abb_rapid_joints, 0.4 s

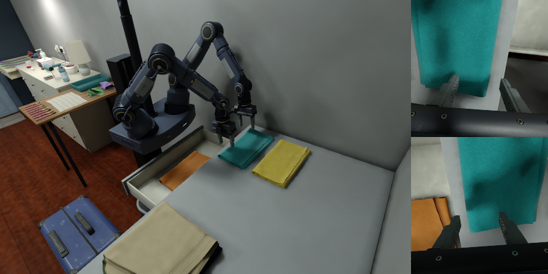R joints -32 54 -4 92 -29 41 -32, 482 20 921, 13 -2 -99, 99 -11 13, 61. L joints -10 40 -14 101 -18 33 -83, 502 210 922, 13 -2 -99, -99 11 -13, 66. Torso joints 574. Base. Camera 938 -749 1600, -49 65 -58, 83 56 -8
T_ROB_R: MoveAbsJ [-31.9,54.0,-4.1,92.4,-29.2,41.2,-32.2], vmax, fine, tool0;
T_ROB_R: g_MoveTo 60.6;
T_ROB_L: MoveAbsJ [-10.1,39.9,-14.4,101.5,-18.2,33.0,-83.1], vmax, fine, tool0;
T_ROB_L: g_MoveTo 65.5;
Set_torso [574.2];
Set_base [0.0,0.0,0.0];

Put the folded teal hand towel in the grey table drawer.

T_ROB_R: MoveAbsJ [-30.0,59.0,-4.4,90.6,-29.7,37.8,-32.5], vmax, fine, tool0;
T_ROB_R: g_MoveTo 65.1;
T_ROB_L: MoveAbsJ [-8.6,46.0,-14.3,99.0,-18.6,29.9,-82.6], vmax, fine, tool0;
Set_base [-0.1,0.0,0.0];
